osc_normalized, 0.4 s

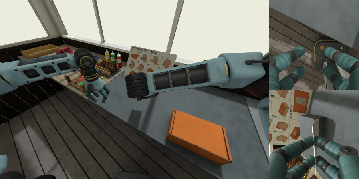R 502 10 211, 73 -5 -68, -68 5 -73, 0, tips 18 -6 131, 19 5 131, -19 7 130, -19 -4 131. L 442 228 168, -1 0 -100, 0 -100 0, 29, tips 18 23 131, 19 -22 131, -19 -23 131, -19 22 131. Base. Head 6 43. Camera 136 9 537, 73 7 -68, 10 -99 0

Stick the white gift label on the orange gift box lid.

[-0.014, -0.002, -0.001, -0.006, -0.001, 0.012, 1.00, 0.000, 0.000, 0.000, 0.000, 0.000, 0.000, 0.000, 0.000, 0.000, 0.000, 0.000, 0.000, 0.002, 0.003, -0.002, 0.000, 0.000, 0.000, 0.48, 0.000, 0.000, 0.000, 0.000, 0.000, 0.000, 0.000, 0.000, 0.000, 0.000, 0.000, 0.000, 0.000, 0.000, 0.000, 0.000, 0.000]
